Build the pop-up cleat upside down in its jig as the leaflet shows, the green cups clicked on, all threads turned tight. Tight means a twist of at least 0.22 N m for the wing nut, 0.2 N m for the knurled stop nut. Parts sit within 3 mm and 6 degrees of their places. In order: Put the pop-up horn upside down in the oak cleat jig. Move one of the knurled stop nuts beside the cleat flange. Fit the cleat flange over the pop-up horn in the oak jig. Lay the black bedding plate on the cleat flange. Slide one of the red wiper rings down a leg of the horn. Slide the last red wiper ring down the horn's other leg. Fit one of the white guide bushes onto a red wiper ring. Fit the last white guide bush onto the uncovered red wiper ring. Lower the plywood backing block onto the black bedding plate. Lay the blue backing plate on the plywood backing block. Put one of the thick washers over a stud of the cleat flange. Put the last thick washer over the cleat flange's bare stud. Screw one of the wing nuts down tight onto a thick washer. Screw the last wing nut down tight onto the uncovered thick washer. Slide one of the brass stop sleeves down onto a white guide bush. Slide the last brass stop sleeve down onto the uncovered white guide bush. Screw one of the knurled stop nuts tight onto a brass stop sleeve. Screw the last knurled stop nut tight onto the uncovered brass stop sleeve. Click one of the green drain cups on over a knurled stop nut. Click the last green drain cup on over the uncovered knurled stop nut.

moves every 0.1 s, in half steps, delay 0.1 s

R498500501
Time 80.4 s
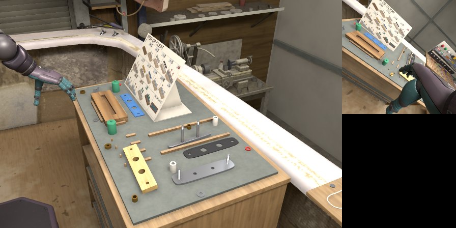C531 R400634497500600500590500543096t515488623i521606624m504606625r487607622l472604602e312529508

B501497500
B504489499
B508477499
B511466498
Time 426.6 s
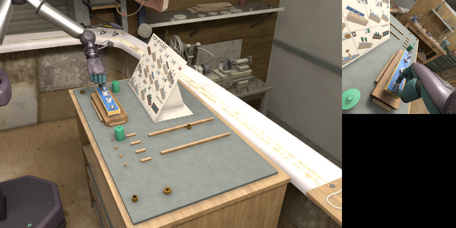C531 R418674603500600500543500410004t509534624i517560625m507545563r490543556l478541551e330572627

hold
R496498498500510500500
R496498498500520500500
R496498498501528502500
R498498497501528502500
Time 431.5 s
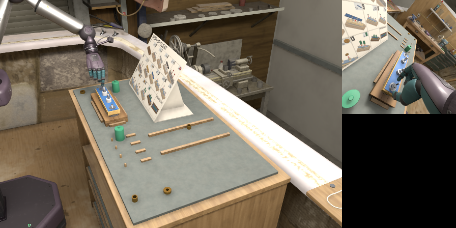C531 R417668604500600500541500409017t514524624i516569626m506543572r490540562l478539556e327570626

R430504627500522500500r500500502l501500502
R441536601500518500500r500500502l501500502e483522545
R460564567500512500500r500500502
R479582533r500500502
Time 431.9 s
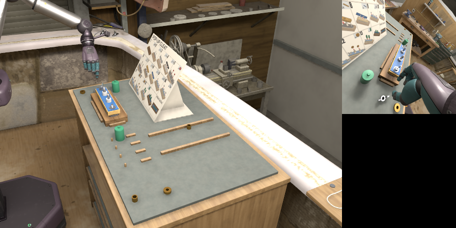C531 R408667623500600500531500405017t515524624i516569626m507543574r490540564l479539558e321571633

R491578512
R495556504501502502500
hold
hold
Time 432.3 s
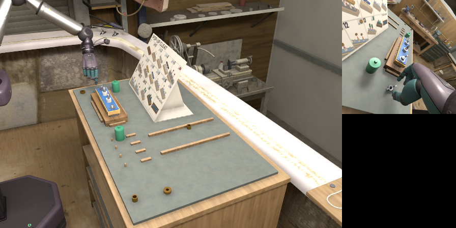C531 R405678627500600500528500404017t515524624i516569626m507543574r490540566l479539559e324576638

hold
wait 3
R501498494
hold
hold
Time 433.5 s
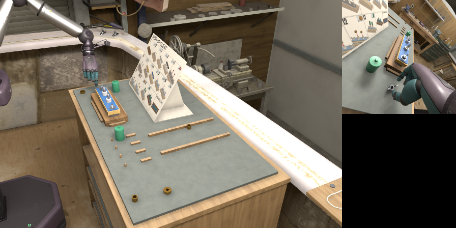C531 R405682627500600500528500404016t515525624i515569626m507543574r490540566l479539559e325577639

R497548492t501506499i501494499m500500499r500500499
R496542495t500499500i500501500m500500501r500500501
R498532497
Rt499498501
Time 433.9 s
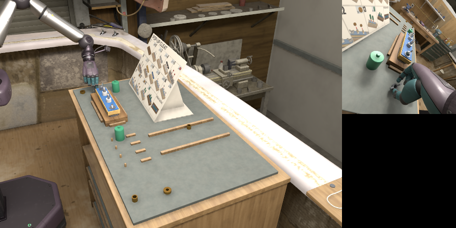C531 R405689626500600499528499404011t515528624i516565625m507543574r490540566l479539559e326581641

hold
hold
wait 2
Rt500506500i499496500
hold
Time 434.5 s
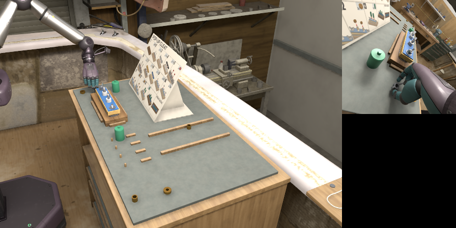C531 R405690626500600499528499404014t515526624i516567625m507543575r490540566l479539559e327582642

Rt500506500i500496500
Rt500505500i500495500
Rt500505500
Rt500503499i500497499m500500499r500500499
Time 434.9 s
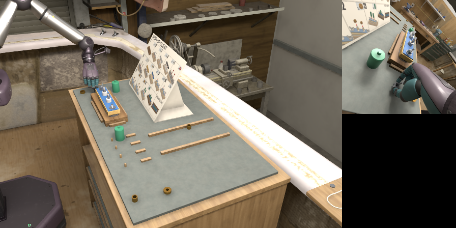C531 R405690626500600499528499404006t515532625i515563626m507543575r490540566l479539559e327582642

Rt501507497i501494497m500500497r500500498l500501499
Rt501510496i501490496r500500497l501500497
R500492497m500500497r500500497l501500497
R500476497t501508498i501493498m500500497r500500497l501500497
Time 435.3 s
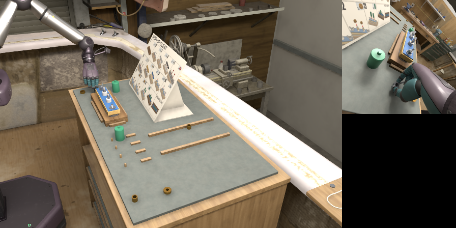C531 R405690626500600499528499404003t515534624i515561625m507543572r490540564l479539557e327582642

R500450497m500500497r500500497
R499420498m500500497r500500497l500500498
R503398488500490500500m500500497r500500497l500500498
R513388468500474500500
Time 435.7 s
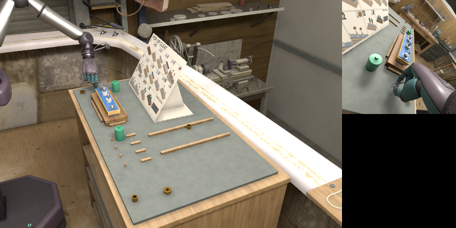C531 R405683626500600500528500404003t515534624i515561625m507544568r490540560l479539554e325579640

R526396441500454500500m500500497r500501497l500501498
R537416418500436500500
R545438402500424500500m500500497
R548456397500416500500
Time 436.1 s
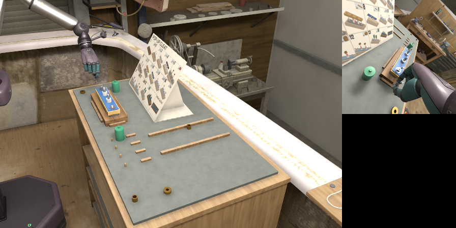C531 R408668620500600500546500411004t515534624i515561625m507544565r490540558l479540552e320568630

R549466394502414499500t501509497i502491498m500501498r499501499l500501499
R549470394502412499500t501510497i502490497
R547472398502416499500r500502499l500501499
R544474405500422497500
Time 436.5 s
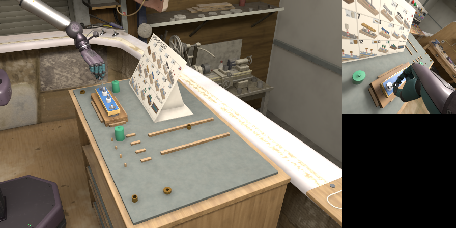C531 R417662602499600501584501446004t515534624i516561625m507545563r490541556l478541551e319560614

R540476413500428497500i501490497e519484381
R538476417500432497500e519492381
R536476421500436497500e519500381
R538476420500436497500e521508377
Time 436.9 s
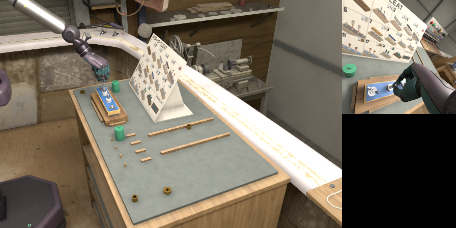C531 R423659588499600501598501482004t515534624i516561625m507545563r490543556l478542551e322557595

R540474416500432497500e524516375
R542474409500426497500e530528369
R545474402500420497500
R548476397500414497500
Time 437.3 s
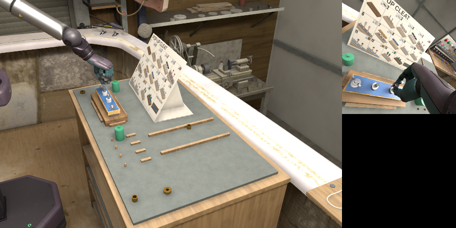C531 R429655576499600500598501518004t515534624i516561625m507545563r490543556l478542551e326559576

R547498398502416496500
R541528405500422497500
R529558429502442499500
R517572455502464499500
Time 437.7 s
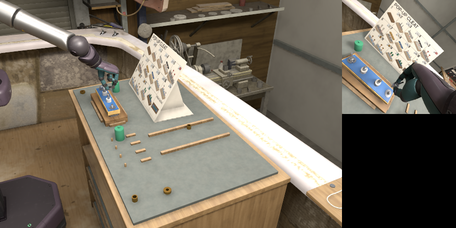C531 R437656560500600500581500559004t515534624i516561625m507545563r490543556l478542551e334569555

R505560479
R500536493
hold
hold
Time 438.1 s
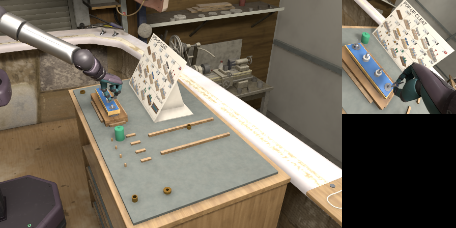C531 R438665556500600501574499567004t515534624i516561625m507545563r490543556l478542551e340578547

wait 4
R497498502
R495498504
hold
R495498504
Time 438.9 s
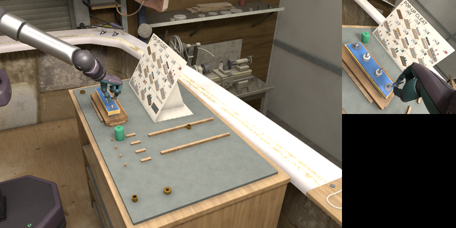C531 R438665556500600501574499567004t515534624i516561625m507545563r490543556l478542551e340578547

hold
hold
hold
R494508505500500497500
R492520506501500494500
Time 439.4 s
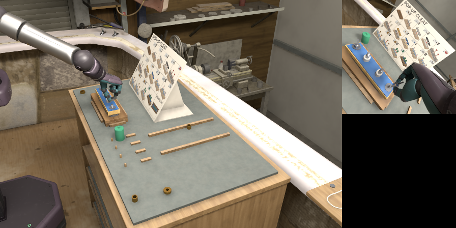C531 R438665557500600501574499567004t515534624i516561625m507545563r490543556l478542551e340578547

R490528507
R494528505
R497522502
R496516501
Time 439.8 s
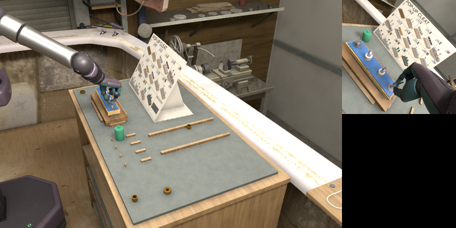C531 R437669557502600501574497567004t515534624i516561625m507545563r490543556l478542551e340578546

R497514500
R497514500
R498512501
hold
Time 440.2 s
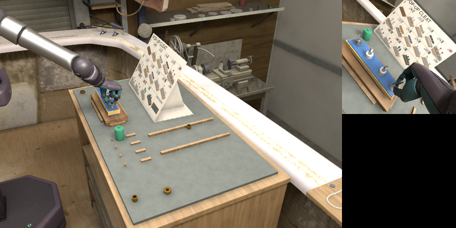C531 R437672557502600501574497567004t515534624i516561625m507545563r490543556l478542551e341580545

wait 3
Rt501505499i501495499
Rt501500500i500499500
Rt500498500i500502500
Rt500496500i500504500
Rt500488500i500511500m500500502r500499502l500499501
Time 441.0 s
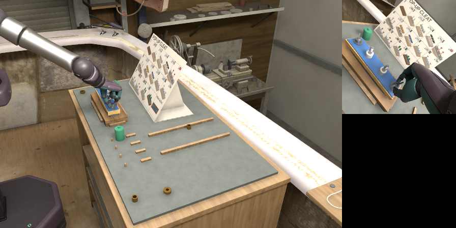C531 R438673557502600501574497567006t515533624i515563625m507545563r490543556l478542551e341580545

Rt500487500i500511500m500499507r500497503l501498505
Rt500491500i500507500m499499509r500498506l500499504
Rm499499507r500499504l500499503
Rm500500504l500499504
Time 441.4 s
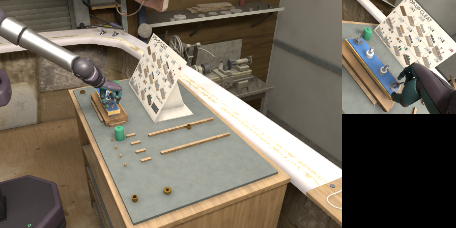C531 R437673557502600501574497567024t515520624i515574625m506543570r490540561l478540555e341580545

Rm500500502r500500502l501499504
Rm500500502
Rr500500502
R496494501500502500500r500500502l500500501
R497490502500504503500
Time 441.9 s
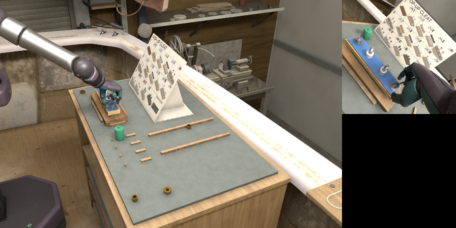C531 R437673557502600501574497567024t515519624i515574625m506543574r490540564l479539559e341580545

R495486504500508503500r500500502
R496484505498510504500
R493486500
R486490495498506501500
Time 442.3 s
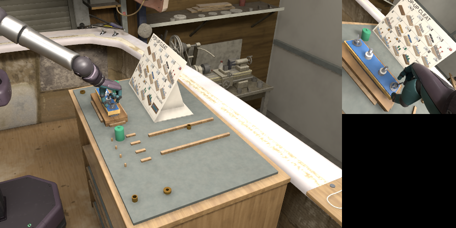C531 R437671558501600501576499565024t515519624i515574625m506543574r490540566l479539560e341579546

R488496484
R501498472
R506498461
R497500452
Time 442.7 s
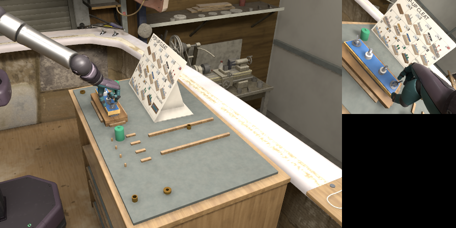C531 R436670556500600500578499563024t515519624i515574625m506543574r490540566l479539560e339577546

R480500453
R460500460i499499500
R449498478i499497500
R444498499
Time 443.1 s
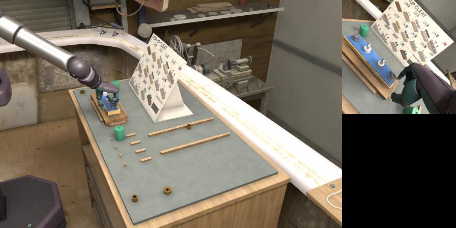C531 R436671550500600501578499563026t515519624i516577626m506543574r490540566l479539560e338578544

R448498521i500495499
R460498540i501494499
R475500551
R496500555i501496500
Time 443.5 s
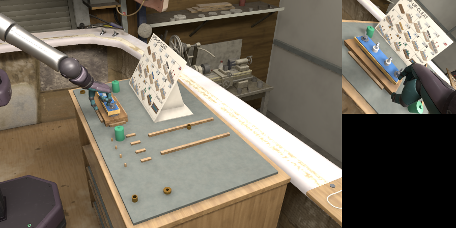C531 R427670550501600500578499562025t515519624i514575625m506543574r490540566l479539560e333574544

R516500553
R535500541i500500501
R547500523i500503501
R551500502i500505501
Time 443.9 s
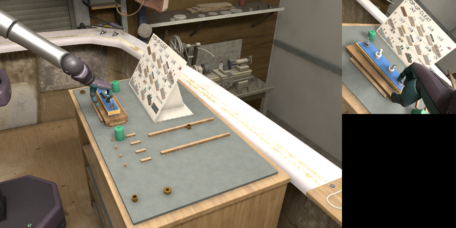C531 R428671558500600501578499563022t515519624i515569625m506543574r490540566l479539560e334573546

R546500481i500506501
R537498463i499507500
R518498450i499506500
R498498444
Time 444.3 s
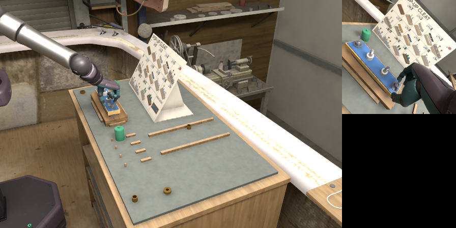C531 R436671557500600501578500563023t515519624i516572626m506543574r490540566l479539560e340578547

R478500449i499502500
R460500460
R450498480i499497500
R444498499i500495500
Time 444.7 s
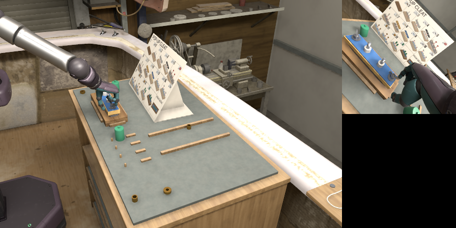C531 R435671549500600501578499563027t515519624i515580626m506543574r490540566l479539560e338579543

R448498521i500493500
R458498541i501493499
R475500551i501493499
R496500555
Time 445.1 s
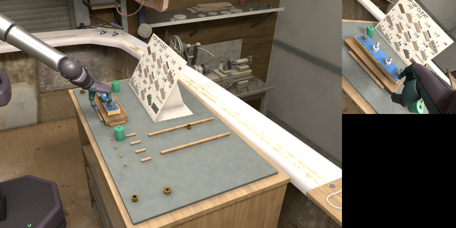C531 R427671550501600500578499562025t515519624i514576625m506543574r490540566l479539560e333574543

R516500553i501497500
R535500541i501500500
R544500522i501502501
R545500497i500504501
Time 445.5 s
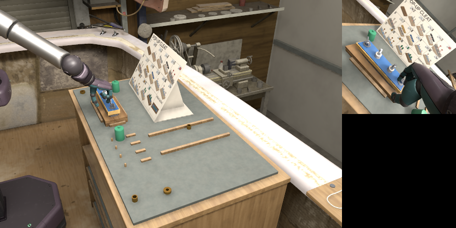C531 R428671558500600501578499563022t515519624i515569624m506543574r490540566l479539560e334573546

R535500484i500505501
R521498482i499505501
Ri499505501
Ri499505500
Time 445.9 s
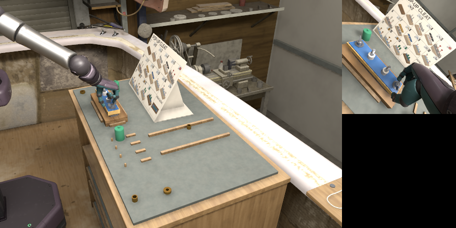C531 R435671557500600501578500563023t515519624i516571625m506543574r490540566l479539560e339577546

R500498497i499504500
hold
Ri498503500
hold
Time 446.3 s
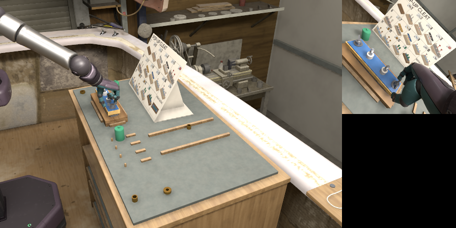C531 R435671557500600501578500563024t515520624i516575626m506543574r490540566l479539560e339577546

hold
Ri499501500
hold
Ri499500500
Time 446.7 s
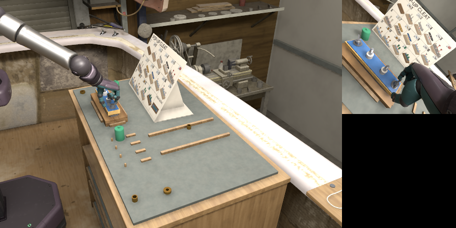C531 R435671557500600500578500563025t515519624i515576626m506543574r490540566l479539560e339577546

R499498496
R508498484
R512498469i500499499
R505498456
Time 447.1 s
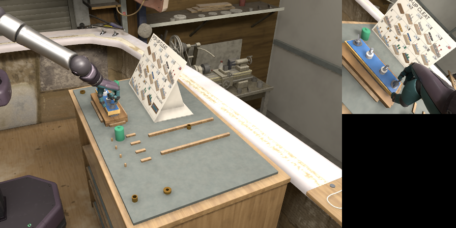C531 R436671556500600500578500563025t515519624i515576626m506543574r490540566l479539560e339578546

R489500451
R466500458i500498500
R453500473
R445498493i500496500
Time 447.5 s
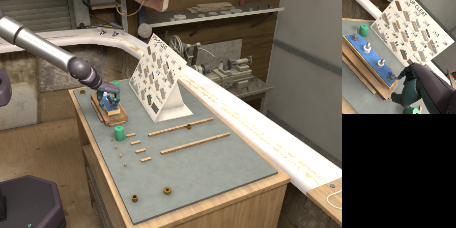C531 R435671549500600501578499563026t515519624i515577625m506543574r490540566l479539560e339579543

R445498513i500495500
R455498533i500494500
R468500548
R489500556i501496500
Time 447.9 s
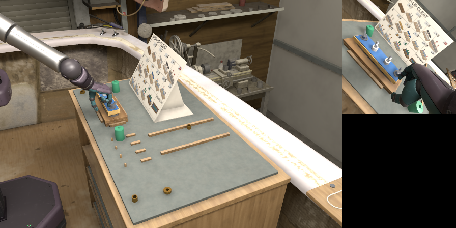C531 R428671549501600500578499562025t515519624i514575625m506543574r490540566l479539560e333575543

R509500556
R529498546
R543498531i501502500
R549500509
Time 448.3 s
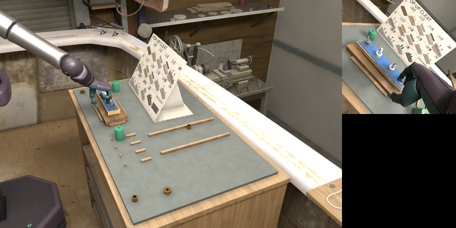C531 R428671557500600500578499563022t515519624i515570625m506543574r490540566l479539560e334573546

R549500489i500505501
R541500467i500506501
R528500454i499506501
R507498445i499505500
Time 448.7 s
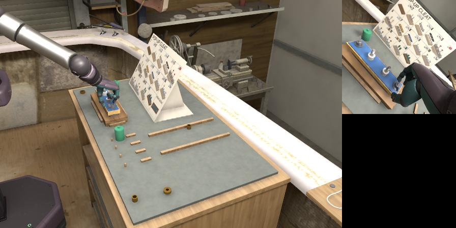C531 R435672557500600501578500563023t515519624i516571625m506543574r490540566l479539560e339577546

R487498445i498503500
R465498456
R451498471
R444500492i500496500
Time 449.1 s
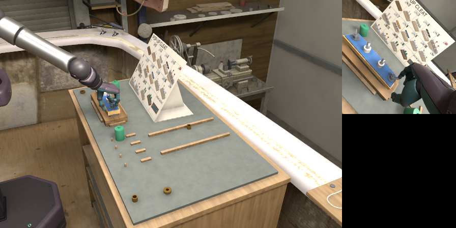C531 R435672550500600501578499563027t515519624i515579626m506543574r490540566l479539560e339579543

R447498512i500495499
R455500533i501493499
R467498547i501493499
R489500556i501495500
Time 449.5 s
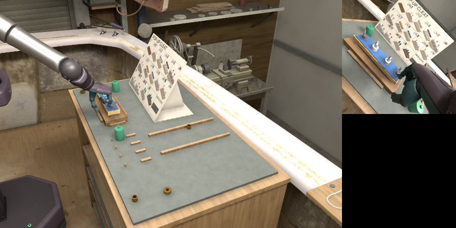C531 R428672549501600500578499562026t515519624i514577625m506543574r490540566l479539560e333575543

R509500556
R529500546
R541500529
R545500507i501503501
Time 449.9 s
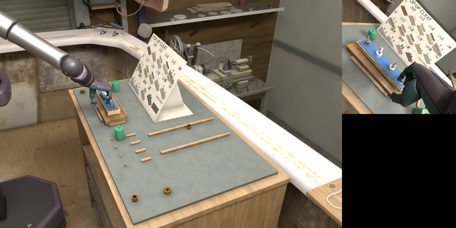C531 R428672557500600500578499562022t515519624i515570625m506543574r490540566l479539560e334574546

R540500487i500504501
R527498483i500505501
R516498488500496500500i499506500
R512498499500476500500
